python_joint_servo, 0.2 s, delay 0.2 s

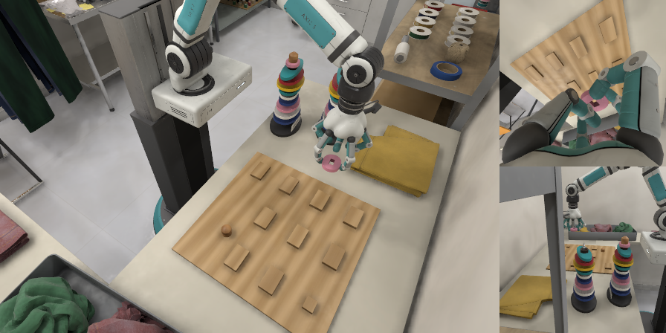R joints 3 22 98 -4 60 81, 601 -37 252, 1 -6 -100, 15 -99 6, 66, tips 0 28 100, 26 -8 108, 29 37 147, -30 37 147, -26 -8 108. Torso joints 690. Base. Camera 719 -626 842, -37 54 -76, 83 56 0
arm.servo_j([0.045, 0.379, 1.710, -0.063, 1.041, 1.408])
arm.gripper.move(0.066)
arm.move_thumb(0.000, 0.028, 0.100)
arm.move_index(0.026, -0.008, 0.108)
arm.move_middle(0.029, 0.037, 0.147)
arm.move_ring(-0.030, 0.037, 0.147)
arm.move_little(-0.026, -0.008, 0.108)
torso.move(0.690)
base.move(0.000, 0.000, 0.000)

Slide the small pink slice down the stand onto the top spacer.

arm.servo_j([-0.121, 0.260, 1.775, -0.053, 1.107, 1.507])
arm.gripper.move(0.051)
arm.move_index(0.025, -0.008, 0.109)
arm.move_middle(0.015, 0.035, 0.144)
arm.move_ring(-0.015, 0.034, 0.144)
arm.move_little(-0.025, -0.008, 0.109)
